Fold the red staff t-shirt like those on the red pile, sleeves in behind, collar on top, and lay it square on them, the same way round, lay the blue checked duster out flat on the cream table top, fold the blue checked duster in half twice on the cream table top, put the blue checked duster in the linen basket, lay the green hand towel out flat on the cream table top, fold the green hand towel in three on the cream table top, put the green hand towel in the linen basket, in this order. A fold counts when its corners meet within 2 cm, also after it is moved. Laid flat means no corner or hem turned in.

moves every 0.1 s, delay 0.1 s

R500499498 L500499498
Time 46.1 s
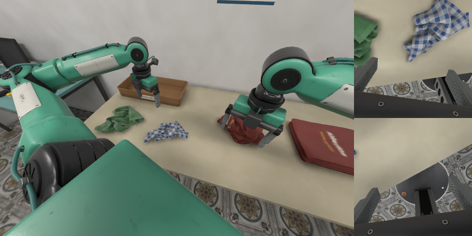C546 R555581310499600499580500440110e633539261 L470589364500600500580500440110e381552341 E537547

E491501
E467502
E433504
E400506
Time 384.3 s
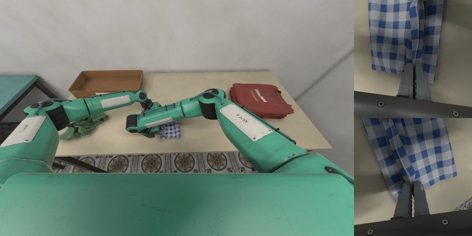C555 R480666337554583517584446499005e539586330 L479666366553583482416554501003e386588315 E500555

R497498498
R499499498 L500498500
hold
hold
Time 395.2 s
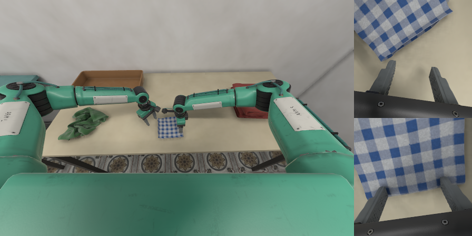C555 R507669354500600500490500600085e591578333 L463661358512599491439500420055e383570319 E500555

L504503494500484500500
L504503494500484500500
L504502495500483499500
L503502494499483499500e499502499
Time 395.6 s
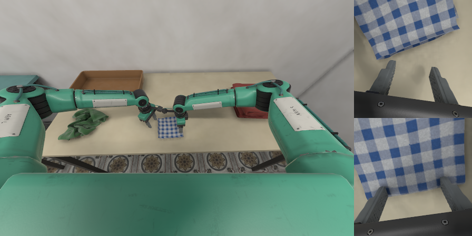C555 R507669354500600500490500600085e591578333 L465662356514599494460500408055e381572318 E500555

L503503494499484499500
L504503494500484499500
L504502494500485500500
L503502495500486500500
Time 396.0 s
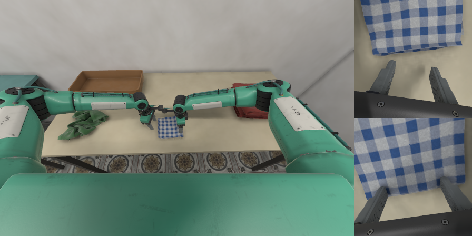C555 R507669354500600500490500600085e591578333 L466664353517599497484500401055e380573316 E500555

L502501496500489500500
L501501497500492500500
L501500498500496500500
hold
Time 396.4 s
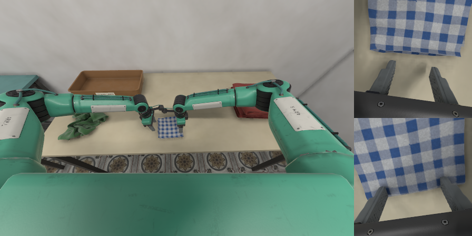C555 R507669355500600500490500600085e591578333 L467665352517599500502499400055e380575316 E500555

hold
L501499499500500500500
L501500499
L502502498500499501500
L503505498500497503500
L504508497500496505500
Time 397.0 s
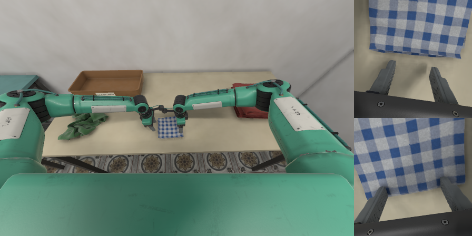C555 R507669355500600500490500600085e591578333 L467665352517599500503499400055e380575316 E500555

L505509497500496505500
L507507497500497505500
L510504498500498505500
L512501499500499504500e518499512
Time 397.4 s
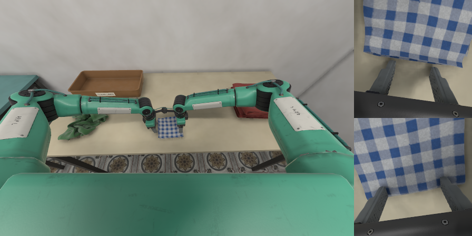C555 R507669355500600500490500600085e591578333 L469669351510600500509499400055e385577319 E500555

L513498500500499503500
L512497501500500502500
L511498500500500502500
L509498500
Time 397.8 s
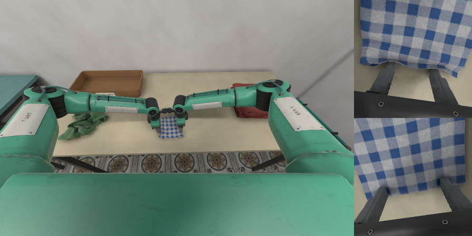C555 R507669354500600500490500600085e591578333 L474669351505600500510500401055e391577323 E500555

L507498500
hold
hold
hold
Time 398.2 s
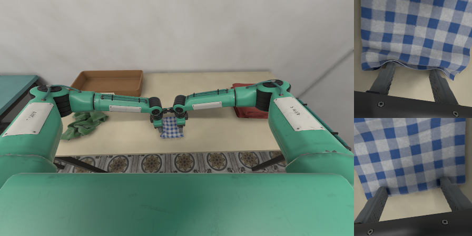C555 R507669354500600500490500600085e591578333 L477669352504600500510500401055e394577324 E500555

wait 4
L500503499500500502500
L501506499500500504500
L502505499
L501501499
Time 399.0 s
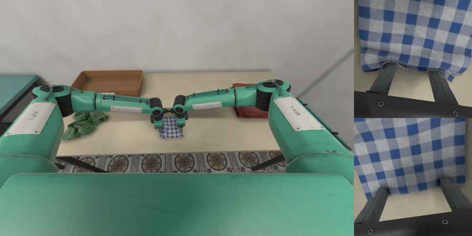C555 R507669355500600500490500600085e591578333 L477670352501600500510500401055e396578325 E500555

hold
hold
R502499500
R504500500
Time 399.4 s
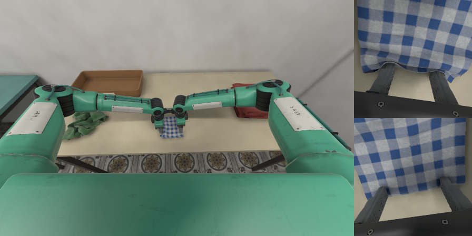C555 R507669355500600500490500600085e591578333 L477671352500600500510500401055e396578326 E500555

R507500500
R508500499e503497500
R506500500
R504500500
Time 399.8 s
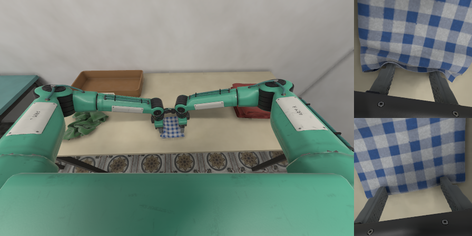C555 R510669355500600500490500600085e593578333 L477671352500600500510500401055e396578326 E500555

R503500499
R502500499
hold
hold
L497498499
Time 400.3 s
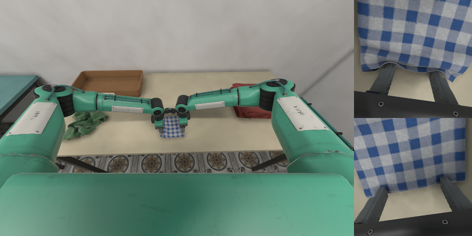C555 R510670355500600500490500600085e594577333 L477671352500600500510500401055e396578326 E500555

R501499499 L494495498
R501497499 L487494497500500498500
R500494499 L481495497500500497500
R499492498 L480495497500500497500
